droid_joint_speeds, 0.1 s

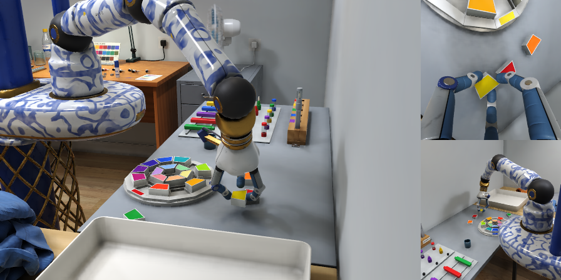R joints 26 69 -13 57 32 72 -81, 567 -231 832, -3 39 -92, 84 52 19, 30, tips 0 -25 147, 16 10 145, -21 14 147. Torso joints 574. Base. Camera 716 -1038 1253, -24 91 -35, 97 25 -1

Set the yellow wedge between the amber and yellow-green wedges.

[-0.17, -0.59, 0.01, 1.06, -0.02, -0.39, -0.13, 0.89, 0.000, 0.000, 0.000, 0.000, 0.000, 0.000, 0.000, 0.000, 0.000, 0.000, 0.000, 0.000, 0.00]
